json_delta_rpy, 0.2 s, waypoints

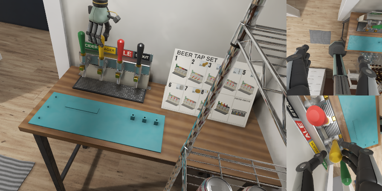R 651 -275 274, 0 0 -100, -95 30 0, 39, tips 0 -29 145, 23 27 146, 0 28 147, -23 28 146. L 536 145 543, 0 0 -100, 0 -100 0, 126, tips 0 76 145, 23 -74 147, 0 -74 147, -23 -74 147. Base. Camera -111 -552 671, 75 5 -66, 17 -98 12

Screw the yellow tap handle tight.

{"right": {"position": {"x": -0.5, "y": 0.4, "z": -0.1}, "rotation": {"roll": 0.0, "pitch": 0.0, "yaw": 27.0}, "grip": 0.32, "thumb": {"thumb_x": 0.0, "thumb_y": -0.2, "thumb_z": -0.1}, "index": {"index_x": 0.0, "index_y": -0.4, "index_z": 0.3}, "middle": {"middle_x": 0.0, "middle_y": -0.2, "middle_z": -0.1}, "ring": {"ring_x": 0.0, "ring_y": 0.2, "ring_z": 0.0}}, "left": {"position": {"x": 0.1, "y": -0.2, "z": 0.2}}, "base": {"forward": 0.1, "left": 0.0, "turn_left": 0.0}}
